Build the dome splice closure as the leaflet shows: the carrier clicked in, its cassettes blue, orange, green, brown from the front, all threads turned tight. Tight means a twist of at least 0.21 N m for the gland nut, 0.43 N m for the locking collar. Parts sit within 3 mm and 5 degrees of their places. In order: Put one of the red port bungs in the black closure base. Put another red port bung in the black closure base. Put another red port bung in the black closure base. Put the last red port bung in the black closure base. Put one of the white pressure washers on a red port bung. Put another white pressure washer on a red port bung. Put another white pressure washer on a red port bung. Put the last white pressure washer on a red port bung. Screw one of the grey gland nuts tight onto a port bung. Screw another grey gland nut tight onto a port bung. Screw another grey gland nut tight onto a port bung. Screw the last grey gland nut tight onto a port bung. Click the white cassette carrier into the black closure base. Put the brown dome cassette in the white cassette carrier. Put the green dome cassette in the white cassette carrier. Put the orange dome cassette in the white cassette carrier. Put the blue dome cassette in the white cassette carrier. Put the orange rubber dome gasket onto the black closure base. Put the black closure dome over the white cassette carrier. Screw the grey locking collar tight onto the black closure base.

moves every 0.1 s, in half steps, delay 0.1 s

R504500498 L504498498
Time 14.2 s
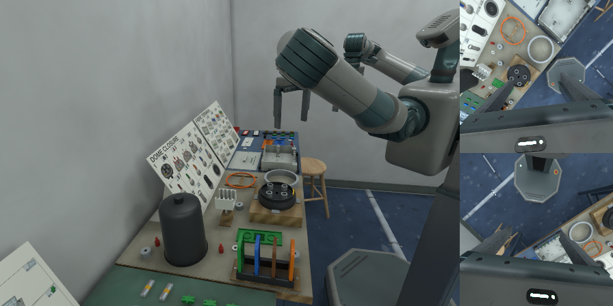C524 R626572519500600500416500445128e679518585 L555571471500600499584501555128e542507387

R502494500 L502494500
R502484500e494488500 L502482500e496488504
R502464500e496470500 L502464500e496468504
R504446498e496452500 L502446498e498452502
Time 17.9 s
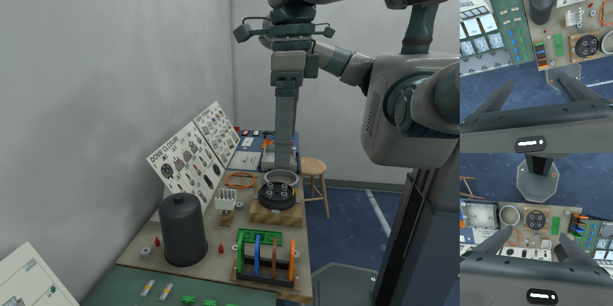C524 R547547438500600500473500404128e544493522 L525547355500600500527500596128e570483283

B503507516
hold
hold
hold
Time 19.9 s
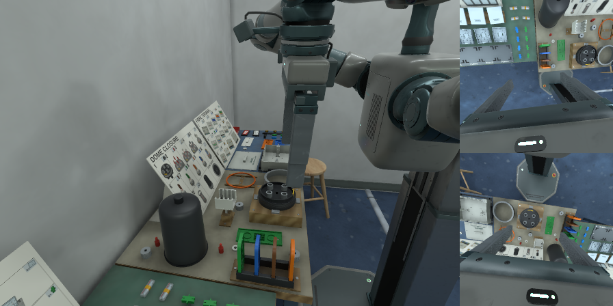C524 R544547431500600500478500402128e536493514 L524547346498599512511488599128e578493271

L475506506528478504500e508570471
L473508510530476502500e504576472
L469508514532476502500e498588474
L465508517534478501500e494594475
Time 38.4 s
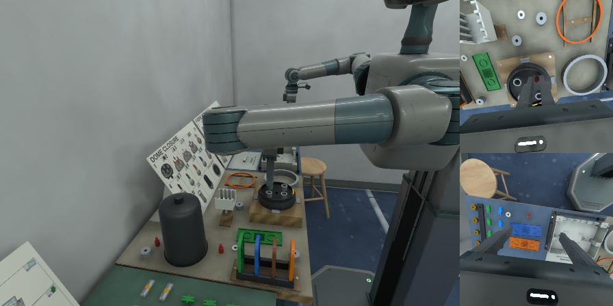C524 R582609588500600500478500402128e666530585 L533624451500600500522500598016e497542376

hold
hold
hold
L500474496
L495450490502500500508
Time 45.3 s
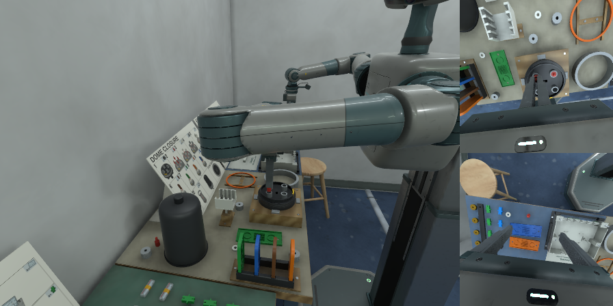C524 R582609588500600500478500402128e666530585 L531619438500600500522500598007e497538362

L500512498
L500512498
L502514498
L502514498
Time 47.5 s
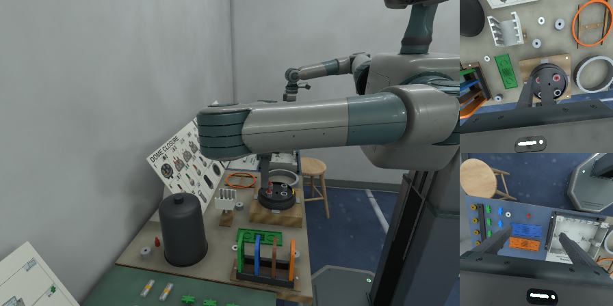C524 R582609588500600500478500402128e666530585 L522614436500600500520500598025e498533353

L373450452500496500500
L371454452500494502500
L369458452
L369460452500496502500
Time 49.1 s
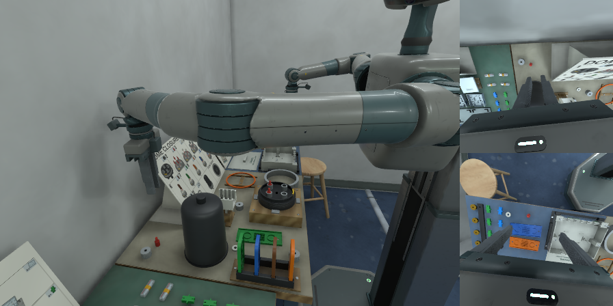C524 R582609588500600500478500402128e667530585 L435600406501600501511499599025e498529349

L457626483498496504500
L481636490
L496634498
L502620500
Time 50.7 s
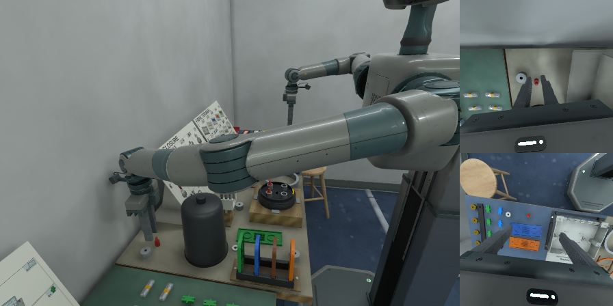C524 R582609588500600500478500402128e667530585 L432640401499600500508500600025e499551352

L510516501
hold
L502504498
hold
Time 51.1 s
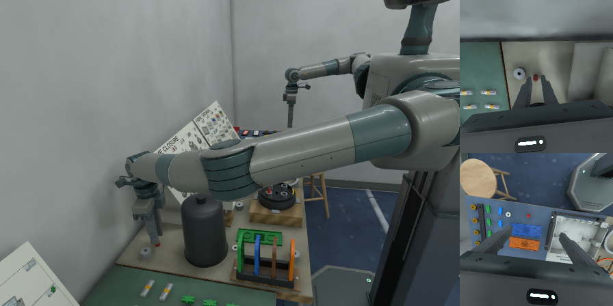C524 R582609588500600500478500402128e667530585 L435643401500600500508500600025e500552350

L502498496500500500476
hold
L500498498
hold
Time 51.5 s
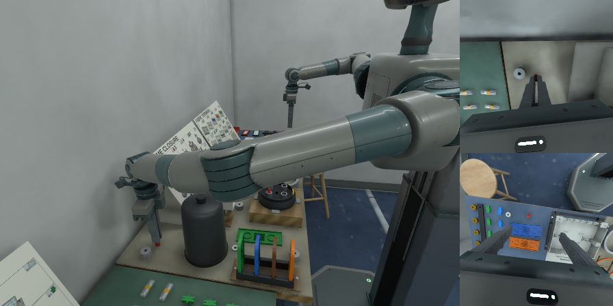C524 R582609588500600500478500402128e667530585 L435643401500600500508500600007e500552350

hold
hold
L502472498
L502444498
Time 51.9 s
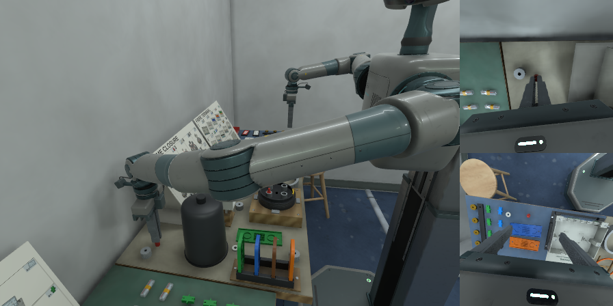C524 R582609588500600500478500402128e667530585 L435643401500600500508500600007e499552350

L502404498
L504380496
L502362498
L502356496500498498500
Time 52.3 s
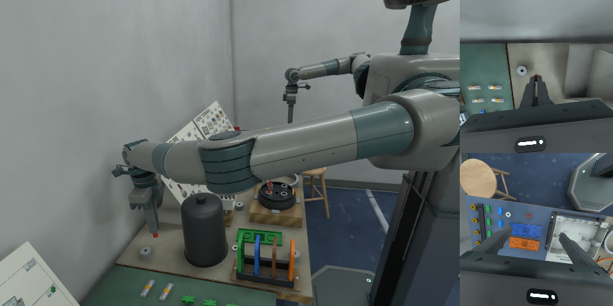C524 R582609588500600500478500402128e667530585 L435630401499600500508500600007e499545347

L504356498500494498500e498422500
L506356498500490498500e502420498
L522360504500484498500
L541368509500480498500
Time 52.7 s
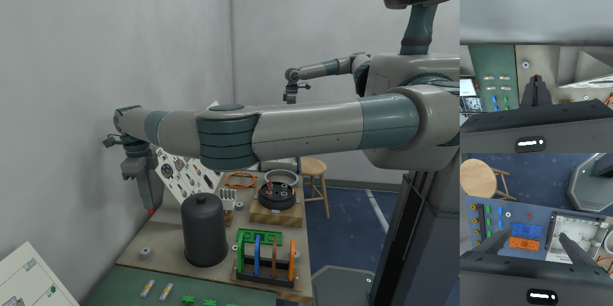C524 R582609588500600500478500402128e667530585 L435606401499600500505500600007e499532344

L573388520500476500500
L598412528500474500500
L620442533500474498500
L630466536500476496500
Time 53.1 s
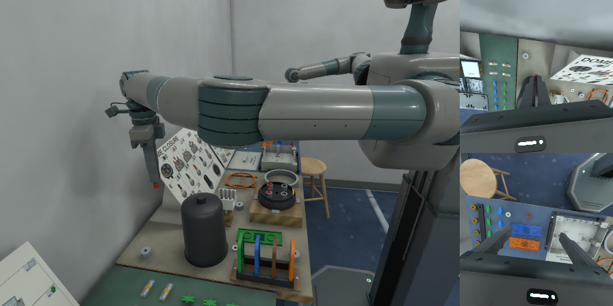C524 R582609588500600500478500402128e666530585 L444587404499600500493500600007e501521339

L635488539500476496500e510484477
L639502541500476498500e507490483
L639514541500474498500e505492490
L639522541502474498500e500500500
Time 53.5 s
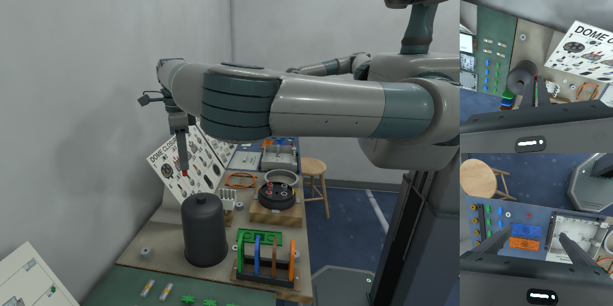C524 R582609588500600500478500402128e666530585 L466583411499600500478500598007e503517334

L637530541502474496500e497502508
L635536541502476496500
L635542541500476496500
L633546540500476498500
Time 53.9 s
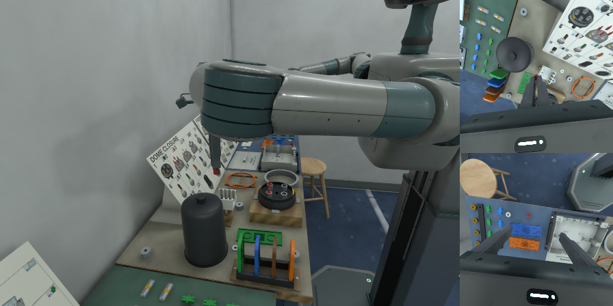C524 R582609588500600500478500402128e666530585 L491587419499600500463500593007e503517335

L633550540500476498500
L631552538502476498500
L629554538502476498500e483520567
L628556536502474498500
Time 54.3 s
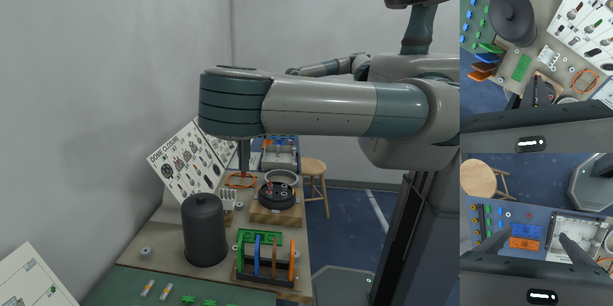C524 R582609588500600500478500402128e666530585 L510595425499600500451500587007e501519341

L626562536500474498500
L622564535500476498500
L610564533500478498500
L594564525502480498500
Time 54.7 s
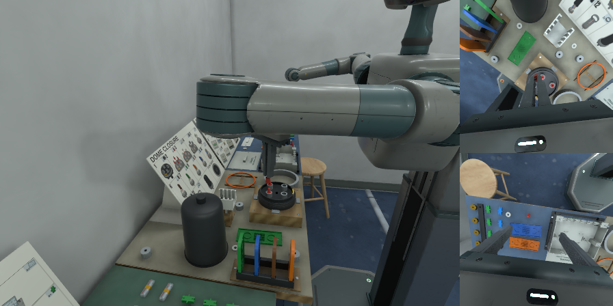C524 R582609588500600500478500402128e666530585 L533606432499600499438500578007e497526359

L565558517502484500500
L538548507502490500500
L516532501
hold
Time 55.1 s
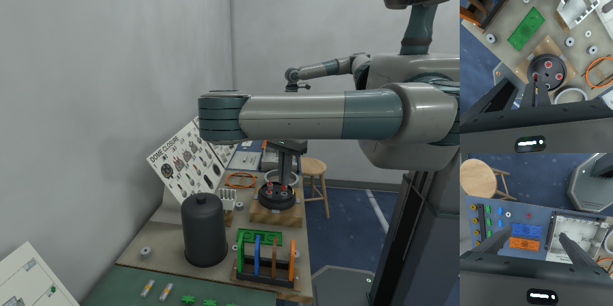C524 R582609588500600500478500402128e666530585 L543615435499600500432500573007e497532366

hold
hold
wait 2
L498500498
L498504498
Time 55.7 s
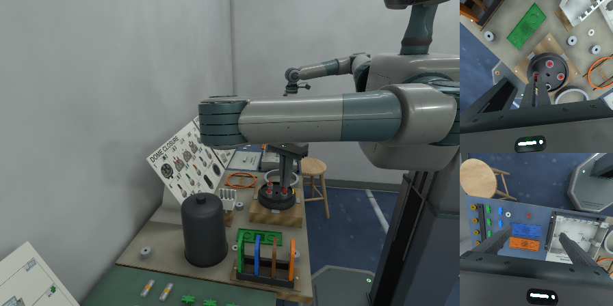C524 R582609588500600500478500402128e666530585 L544617435500600500431500572007e497534367

L498508498e500500502
L500512498
L502512498
L502512498
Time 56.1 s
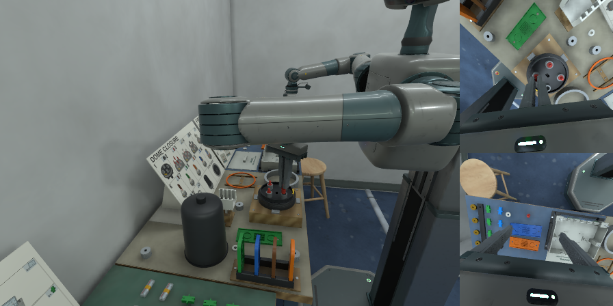C524 R582609588500600500478500402128e666530585 L543618435500600500431500572007e497535367

L502498498
hold
hold
hold
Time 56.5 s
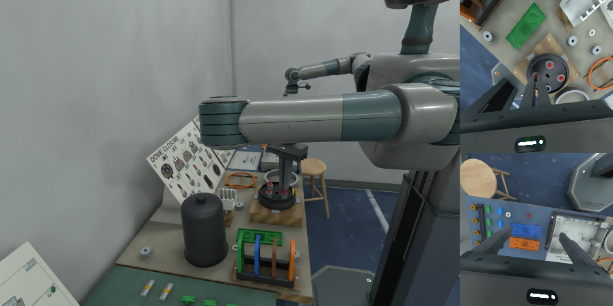C524 R582609588500600500478500402128e666530585 L543619435499600500431500572007e497535367

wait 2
L502500498
L500502500
L498504498
hold
L500504496
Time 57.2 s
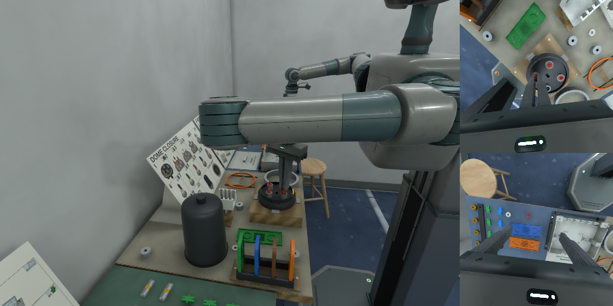C524 R582609588500600500478500402128e666530585 L543619435500600500431500572007e497535367

L500504494
L502504494
L504504494
hold
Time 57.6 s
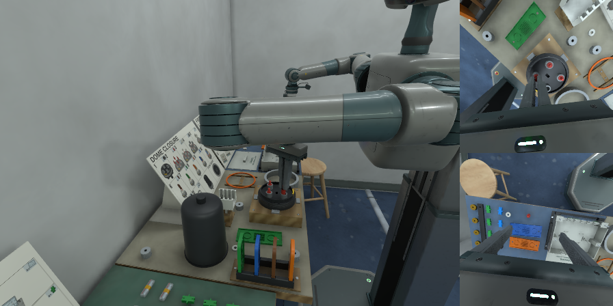C524 R582609588500600500478500402128e666530585 L543619435500600501431499573007e497535366

L506502498
L504502500
hold
L500502500
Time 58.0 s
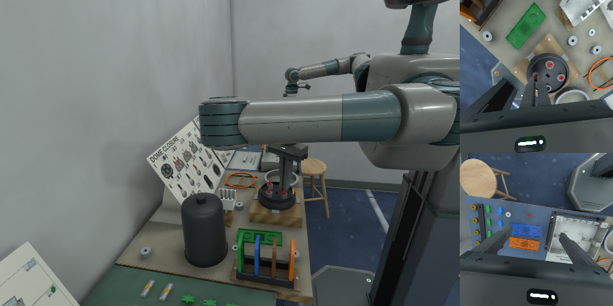C524 R582609588500600500478500402128e666530585 L544619435499600500431499573007e497535367

hold
L498500498
L498500496
hold
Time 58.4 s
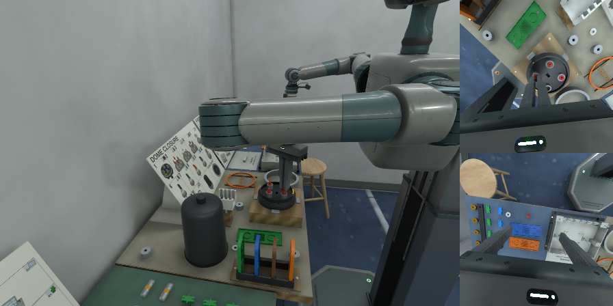C524 R582609588500600500478500402128e666530585 L544619436500600500431500572007e497536367

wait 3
L498500496
L498504496
L498508496
L498512498
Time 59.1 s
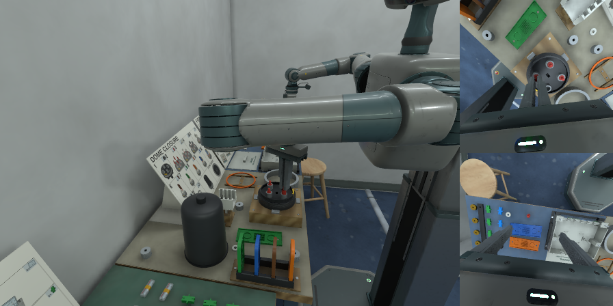C524 R582609588500600500478500402128e666530585 L544620435500600500431500573007e497536367

L498512498
L498512498
L498512496
L498512496
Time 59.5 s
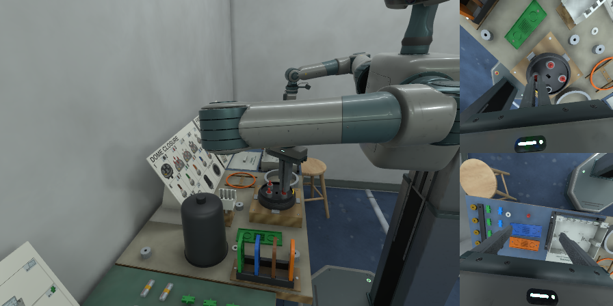C524 R582609588500600500478500402128e666530585 L544622435500600500431500572007e497538367

hold
hold
L498502498
hold
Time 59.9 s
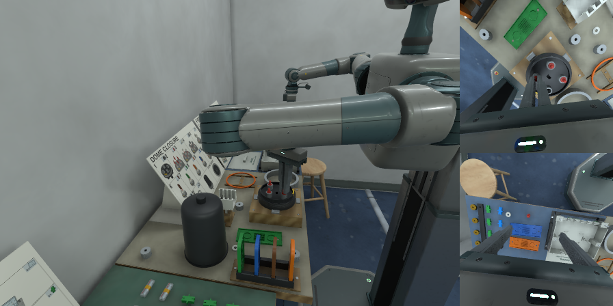C524 R582609588500600500478500402128e666530585 L544623435500600500431500572007e497539367

hold
hold
L498500496500500500510
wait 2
L502498498
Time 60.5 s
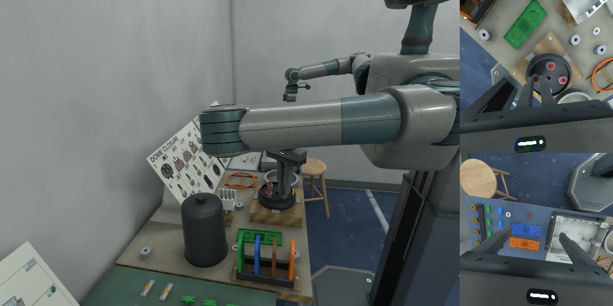C524 R582609588500600500478500402128e666530585 L543624435501600500431500572017e497539366

hold
hold
hold
hold
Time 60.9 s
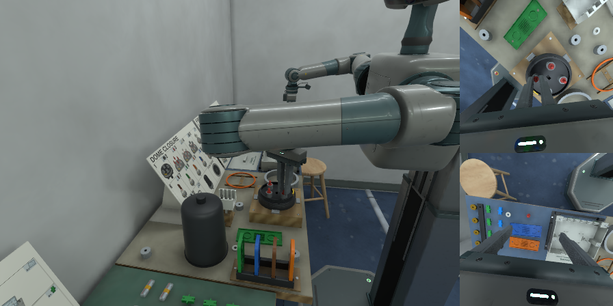C524 R582609588500600500478500402128e666530585 L543624435500600500431500572017e497539367

R504500500500502500500
R508510507500508500500
R515522517500518500500e506512498 Le500498500
R520536526500526500500e510520497 Le500498500
R524544530500532502500e514524497
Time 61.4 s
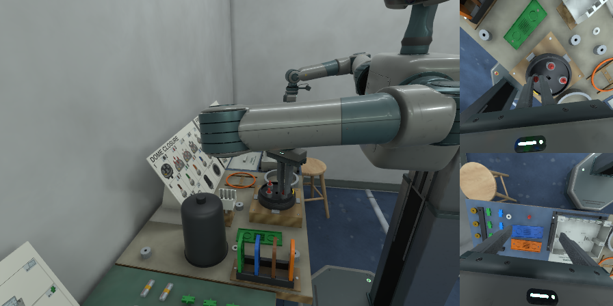C524 R583612590500600500472500404128e667530584 L543624435500600500431500572017e497539367

R526550528500532500500e514524495 Le500500500
R526546524502528500500e512524495 Le500498500
R521536518502522500500e508518495
R513522509e502512498
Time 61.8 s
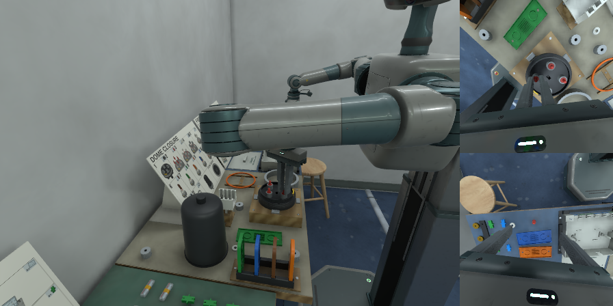C524 R587620595500600500456500410128e669534584 L544624435500600500431500572017e497539367

hold
R504502500500502500500
hold
hold
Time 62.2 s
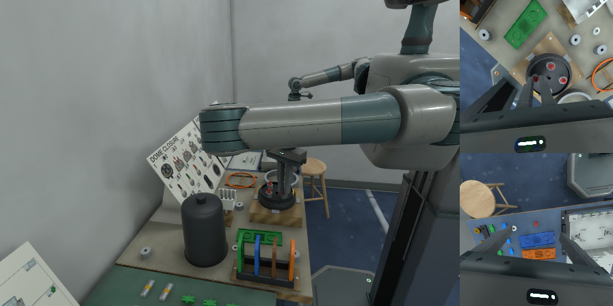C524 R588622596500600500452500412128e670536583 L543624435500600500431500572017e497538367

hold
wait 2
R500516498502500500460 L498476494
R502538498502500500460 L493454487
R502562498502500500460 L473436464
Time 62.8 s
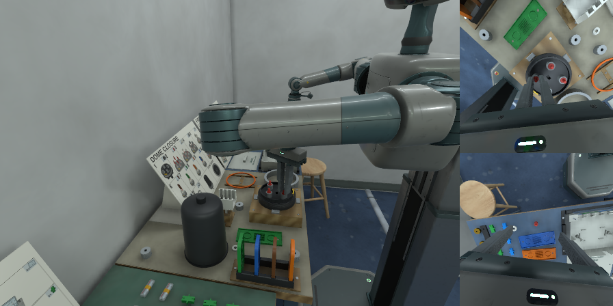C524 R588623596500600500452500412110e670536583 L543623435500600500431500572017e497538367

R504572498500500500460 L453436436
R502566498500500502460 L435444413
R502550496500500502471 L427452400
R502528496 L424458398e533464356
